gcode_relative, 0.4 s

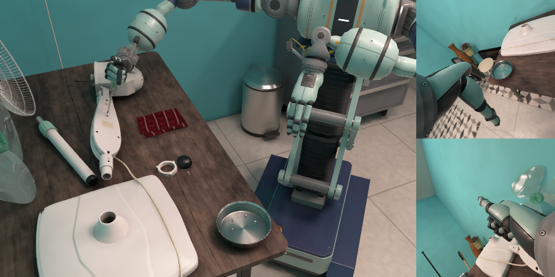R 518 -569 256, 53 84 -6, 81 -48 34, 0, tips 68 94 80, 22 39 60, 5 38 58, -12 34 51. L 517 -42 253, 0 0 -100, -100 0 0, 96, tips 15 12 123, 21 -106 124, 4 -106 125, -13 -107 122. Camera 1496 97 982, -71 -29 -64, -38 93 0

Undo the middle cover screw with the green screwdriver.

T1 G91 G1 X19.6 Y-17.9 Z6.4 A4.1 B-5.1 C-20.9 S0.0
